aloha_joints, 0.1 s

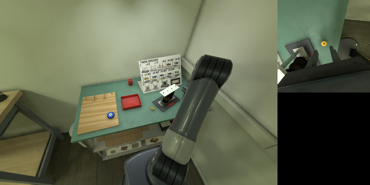R joints 46 47 75 0 58 25, 420 -371 914, 0 0 -100, -94 -33 0, 40. Torso joints 516. Base. Head -16 46. Camera 18 130 1543, 67 -19 -72, -28 -96 0
[0.800, 0.822, 1.305, -0.001, 1.012, 0.436, 0.37, 0.516, 0.000, 0.000, 0.000, -0.279, 0.802]

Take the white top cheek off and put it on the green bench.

[0.796, 0.737, 1.259, -0.001, 1.146, 0.441, 0.67, 0.516, 0.000, 0.000, 0.000, -0.282, 0.801]
